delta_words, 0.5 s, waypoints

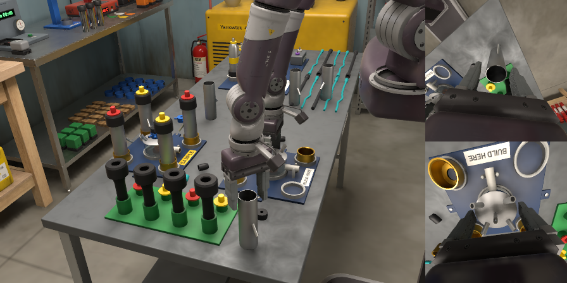R 129 614 1020, 1 100 0, -36 0 -93, 94. L 43 547 730, 0 100 0, -91 0 -42, 63. Base. Camera 681, -3 48 87, 100 6 0

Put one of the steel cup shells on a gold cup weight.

R right 0 L down 14 tipaway 0 close 26 B500500500
